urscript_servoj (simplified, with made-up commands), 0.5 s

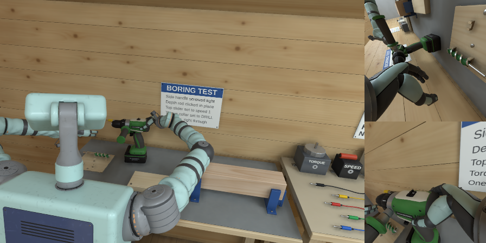R joints 96 44 -71 65 -71 36 -153, 694 10 217, -13 82 -55, 99 17 1, 52, tips 14 8 104, 18 73 105, 4 73 105. L joints 100 86 -101 102 54 -2 -20, 653 291 152, 84 13 -52, -17 99 -2, 40, tips 13 -13 104, 18 -65 105, 3 -66 105. Torso joints 170. Base. Camera -346 -344 776, 89 12 -43, 16 -99 5
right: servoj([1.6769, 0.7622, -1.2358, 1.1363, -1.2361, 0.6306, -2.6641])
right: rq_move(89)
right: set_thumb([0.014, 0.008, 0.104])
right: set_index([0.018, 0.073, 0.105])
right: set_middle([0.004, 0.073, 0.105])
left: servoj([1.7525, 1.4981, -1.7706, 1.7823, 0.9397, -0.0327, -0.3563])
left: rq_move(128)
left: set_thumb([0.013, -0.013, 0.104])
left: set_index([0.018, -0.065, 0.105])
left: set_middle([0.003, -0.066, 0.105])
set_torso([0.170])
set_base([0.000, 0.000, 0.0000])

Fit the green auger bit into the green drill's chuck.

right: servoj([1.6704, 0.7570, -1.2307, 1.1258, -1.2305, 0.6397, -2.6836])
right: rq_move(136)
right: set_thumb([0.018, 0.059, 0.083])
right: set_index([0.016, 0.039, 0.097])
right: set_middle([0.004, 0.055, 0.102])
left: servoj([1.4741, 1.3778, -1.3498, 1.7743, 1.0504, -0.6218, 0.4694])
set_torso([0.171])
set_base([0.000, 0.000, 0.0004])
